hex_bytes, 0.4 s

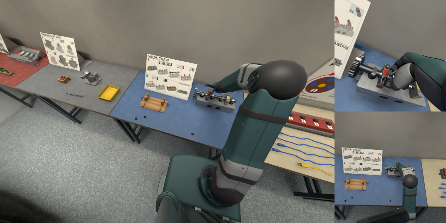R 318 631 573, -19 98 11, 51 0 86, 10, tips 15 29 125, 15 65 125, 6 44 75. Base. Camera 780, 0 84 54, 100 0 0

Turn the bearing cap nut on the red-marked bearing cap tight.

80F7FE8008536825FEE28800800800800800800800800800800800800
